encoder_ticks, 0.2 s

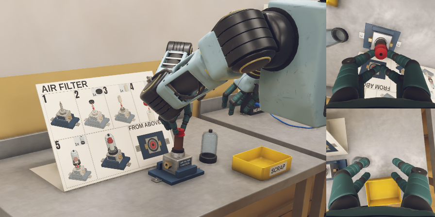R joints 73 63 -88 116 -125 68 -29, 512 -245 176, 43 -1 -90, -2 -100 0, 50, tips 18 -33 131, 19 33 131, -19 33 131, -19 -33 131. L joints 52 2 -52 70 -139 103 157, 513 10 142, 0 0 -100, -32 95 0, 19, tips 18 18 130, 19 -17 131, -19 -6 127, -19 4 126. Torso joints 831. Base. Camera -535 913 585, 75 -61 -27, -62 -78 6
2877,2761,1049,3362,625,2820,1716,50,18,-33,131,19,33,131,-19,33,131,-19,-33,131,2643,2075,1451,2847,470,3221,3837,19,18,18,130,19,-17,131,-19,-6,127,-19,4,126,831,0,0,2048

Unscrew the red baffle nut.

2877,2761,1049,3362,626,2820,1715,50,18,-34,130,19,33,131,-19,33,131,-19,-33,131,2646,2074,1448,2844,473,3220,3820,5,18,12,128,19,-7,127,-19,0,124,-19,-2,123,831,0,0,2048
